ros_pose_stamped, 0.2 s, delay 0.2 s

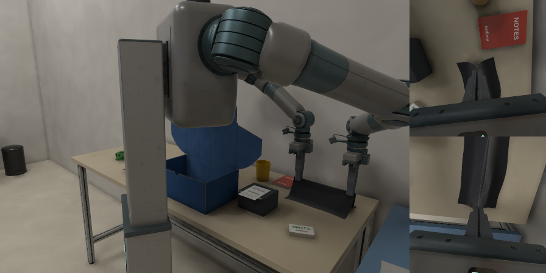R 661 -22 84, 0 0 -100, 90 44 0, 2. L 567 168 83, 0 0 -100, 90 44 0, 2. Base. Camera -181 -764 528, 31 92 -23, 95 -32 0
right_pose: {position: {x: 0.6614, y: -0.0215, z: 0.0835}, orientation: {x: 0.529, y: 0.849, z: 0.001, w: 0.000}}
right_gripper: {position: 0.0019}
left_pose: {position: {x: 0.5671, y: 0.1680, z: 0.0830}, orientation: {x: 0.530, y: 0.848, z: -0.001, w: 0.002}}
left_gripper: {position: 0.0019}
base: {forward: 0.0000, left: 0.0000, turn_left: 0.000}

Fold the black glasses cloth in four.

right_pose: {position: {x: 0.6761, y: -0.0216, z: 0.1285}, orientation: {x: 0.581, y: 0.814, z: 0.000, w: -0.001}}
right_gripper: {position: 0.0012}
left_pose: {position: {x: 0.6072, y: 0.1786, z: 0.1279}, orientation: {x: 0.583, y: 0.813, z: -0.001, w: 0.001}}
left_gripper: {position: 0.0016}
base: {forward: 0.0000, left: -0.0001, turn_left: 0.000}
